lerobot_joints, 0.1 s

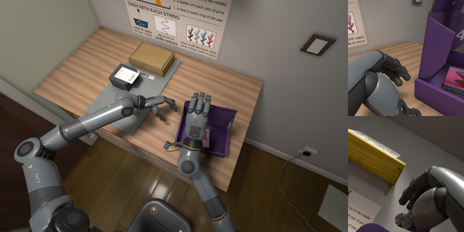R joints 42 11 -43 96 -69 -41 89, 615 115 1152, 94 31 -12, 11 4 99, 15, tips 17 31 124, 25 63 124, 6 63 124, -14 63 121. L joints 28 82 -27 109 111 -35 13, 599 239 938, 1 -63 -78, -95 23 -20, 54, tips 16 -12 124, 27 -82 125, 6 -83 125, -16 -83 121. Torso joints 562. Base. Camera 321 5 1636, 36 27 -89, 55 -84 -3
{"right_j1.pos": 42.1, "right_j2.pos": 11.4, "right_j3.pos": -43.4, "right_j4.pos": 96.2, "right_j5.pos": -69.1, "right_j6.pos": -40.5, "right_j7.pos": 89.1, "right_grip.pos": 16, "right_thumb_x.pos": 17.0, "right_thumb_y.pos": 31.0, "right_thumb_z.pos": 123.6, "right_index_x.pos": 24.9, "right_index_y.pos": 62.5, "right_index_z.pos": 124.3, "right_middle_x.pos": 5.6, "right_middle_y.pos": 62.8, "right_middle_z.pos": 124.2, "right_ring_x.pos": -14.0, "right_ring_y.pos": 63.2, "right_ring_z.pos": 120.9, "left_j1.pos": 27.7, "left_j2.pos": 82.0, "left_j3.pos": -27.0, "left_j4.pos": 109.3, "left_j5.pos": 111.1, "left_j6.pos": -35.3, "left_j7.pos": 12.5, "left_grip.pos": 57, "left_thumb_x.pos": 16.4, "left_thumb_y.pos": -11.6, "left_thumb_z.pos": 123.7, "left_index_x.pos": 26.8, "left_index_y.pos": -82.2, "left_index_z.pos": 124.8, "left_middle_x.pos": 5.6, "left_middle_y.pos": -82.6, "left_middle_z.pos": 124.6, "left_ring_x.pos": -15.8, "left_ring_y.pos": -82.5, "left_ring_z.pos": 120.9, "t1.pos": 561.9, "forward.pos": 0.0, "left.pos": 0.0, "turn_left.pos": 0.0}

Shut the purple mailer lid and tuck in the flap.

{"right_j1.pos": 42.0, "right_j2.pos": 11.5, "right_j3.pos": -43.5, "right_j4.pos": 96.3, "right_j5.pos": -69.1, "right_j6.pos": -40.5, "right_j7.pos": 89.0, "right_grip.pos": 16, "right_thumb_x.pos": 17.1, "right_thumb_y.pos": 31.0, "right_thumb_z.pos": 123.7, "right_index_x.pos": 24.8, "right_index_y.pos": 62.7, "right_index_z.pos": 124.3, "right_middle_x.pos": 5.6, "right_middle_y.pos": 62.9, "right_middle_z.pos": 124.1, "right_ring_x.pos": -14.3, "right_ring_y.pos": 63.4, "right_ring_z.pos": 120.9, "left_j1.pos": 27.7, "left_j2.pos": 82.3, "left_j3.pos": -27.1, "left_j4.pos": 109.5, "left_j5.pos": 110.9, "left_j6.pos": -35.1, "left_j7.pos": 12.8, "left_grip.pos": 57, "left_thumb_x.pos": 16.5, "left_thumb_y.pos": -11.3, "left_thumb_z.pos": 123.7, "left_index_x.pos": 26.4, "left_index_y.pos": -82.5, "left_index_z.pos": 124.8, "left_middle_x.pos": 5.6, "left_middle_y.pos": -82.8, "left_middle_z.pos": 124.7, "left_ring_x.pos": -15.4, "left_ring_y.pos": -82.8, "left_ring_z.pos": 120.9, "t1.pos": 561.8, "forward.pos": 0.0, "left.pos": 0.0, "turn_left.pos": 0.0}
